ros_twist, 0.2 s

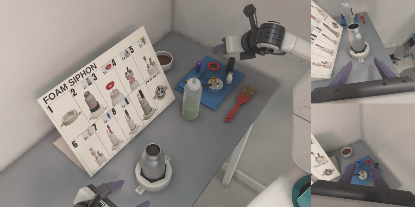R 576 -324 210, 66 -20 -73, -39 -92 -10, 55. L 403 178 64, 16 -70 -69, -98 -22 0, 86. Base. Camera 77 333 909, 51 -37 -78, -60 -80 -1

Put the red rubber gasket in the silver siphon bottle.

right_twist: {linear: {x: 0.111, y: -0.074, z: -0.193}, angular: {x: -0.07, y: 0.12, z: -0.39}}
right_gripper: {position: 0.055}
left_twist: {linear: {x: 0.000, y: 0.000, z: 0.000}, angular: {x: 0.00, y: 0.00, z: 0.00}}
left_gripper: {position: 0.086}
cmd_vel: {linear: {x: 0.000, y: 0.000}, angular: {z: 0.00}}
